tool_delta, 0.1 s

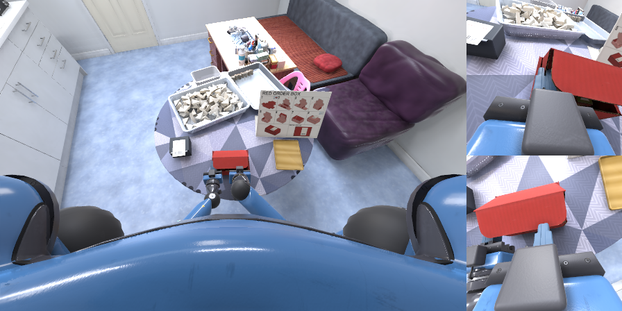R 30 740 311, 1 74 68, 100 -1 0, 0. L -108 791 368, -5 29 96, 99 -7 7, 2. Base. Head 0 62. Camera 897, 0 88 47, 100 0 0

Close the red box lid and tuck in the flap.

R508501496502497498500 L500501500500499499518 B500500500
